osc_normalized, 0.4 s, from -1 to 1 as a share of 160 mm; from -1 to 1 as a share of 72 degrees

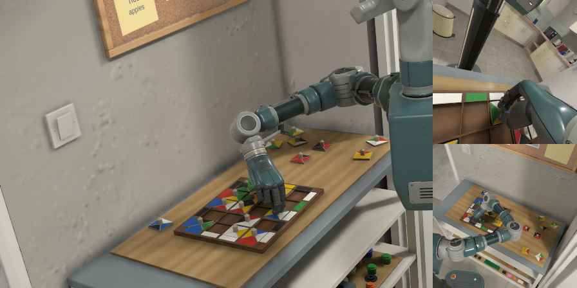R 423 -183 873, 0 1 -100, -57 82 0, 5, tips 16 35 124, 24 54 126, 6 56 125, -10 42 58, -22 41 52. Base. Camera 43 1323 1691, 30 -88 -37, -95 -26 -16

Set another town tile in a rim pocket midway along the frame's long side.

[-0.002, 0.000, -0.013, 0.000, 0.000, 0.000, 0.96, 0.002, -0.036, 0.014, 0.007, 0.023, 0.008, -0.004, 0.026, 0.010, 0.000, 0.000, 0.000, 0.000, 0.000, 0.000, 0.000, 0.000, 0.000]
